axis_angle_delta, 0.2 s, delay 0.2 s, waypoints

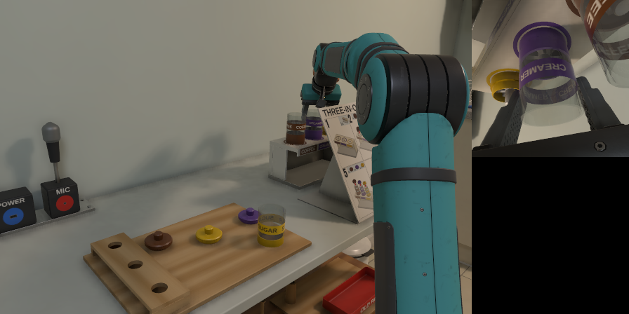R 548 -796 1012, 32 -45 -83, 82 58 0, 57. Camera 114 316 1249, 52 -79 -31, -83 -56 2

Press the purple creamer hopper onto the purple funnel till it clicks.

position: 0.0 0.0 0.2; rotation: 0.60 0.12 0.79 0.6; gripper: 6.9
